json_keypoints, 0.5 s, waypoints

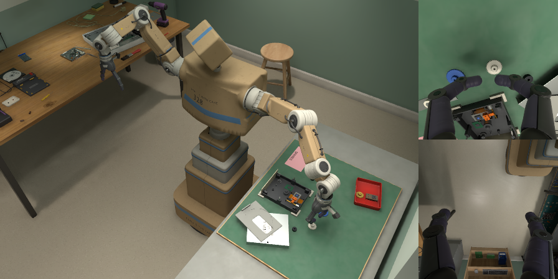R 309 -468 268, 0 0 -100, 0 100 0, 126, tips 0 -74 146, 0 74 147. L 298 712 61, -1 0 -100, 94 -33 -1, 19, tips 0 18 130, 0 -17 130. Base. Camera 1236 888 1386, -56 -44 -70, -60 80 -2
{"right": {"points": [309.8, -468.2, 387.5, 309.5, -541.3, 267.5, 309.5, -395.2, 267.5], "thumb": [0.0, -74.4, 146.1], "index": [0.0, 73.6, 146.7]}, "left": {"points": [299.3, 712.4, 181.1, 316.2, 705.7, 60.9, 279.7, 718.6, 61.3], "thumb": [0.0, 18.1, 130.2], "index": [0.0, -17.2, 130.4]}, "base": [0.0, 0.0, 0.000]}

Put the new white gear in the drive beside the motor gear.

{"right": {"points": [309.0, -467.8, 388.0, 308.7, -540.9, 268.0, 308.7, -394.8, 268.0]}, "left": {"points": [308.5, 709.8, 161.8, 326.2, 702.6, 41.8, 290.2, 716.4, 41.8], "thumb": [0.0, 17.9, 130.2], "index": [0.0, -17.0, 130.5]}, "base": [-0.1, 0.0, 0.000]}
